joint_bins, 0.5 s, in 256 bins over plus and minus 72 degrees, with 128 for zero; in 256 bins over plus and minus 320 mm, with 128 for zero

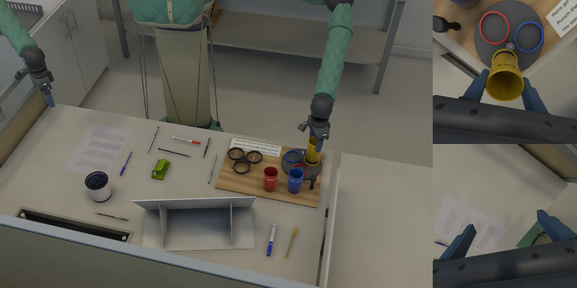R joints 72 77 -95 124 -107 73 -79, 563 -423 221, 0 0 -100, -78 -63 0, 110. L joints 8 80 -31 93 78 -68 -56, 587 735 123, 0 0 -100, -91 -42 0, 56. Torso joints 836. Base. Camera 1947 600 1519, -68 -14 -72, -17 98 -3

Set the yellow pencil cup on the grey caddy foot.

128 128 128 128 128 128 128 255 128 127 128 127 127 128 128 107 128 128 128 128
